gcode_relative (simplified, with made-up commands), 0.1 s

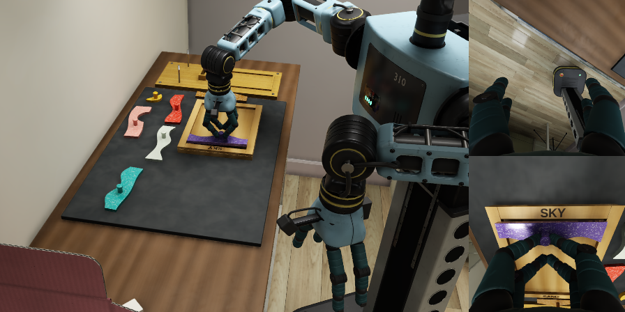R 345 -388 64, -7 -7 -100, 88 -48 -3, 7, tips 19 -14 130, 19 9 131, -19 5 130, -19 -5 130. L 416 318 264, 0 0 -100, 0 -100 0, 112, tips 19 66 131, 19 -66 131, -19 -66 131, -19 66 131. Base. Camera 748 773 858, -29 -76 -58, -94 34 2

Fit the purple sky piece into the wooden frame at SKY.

T1 G91 G1 X0.6 Y-1.1 Z-1.0 A0.0 B0.0 C0.0 S0.0
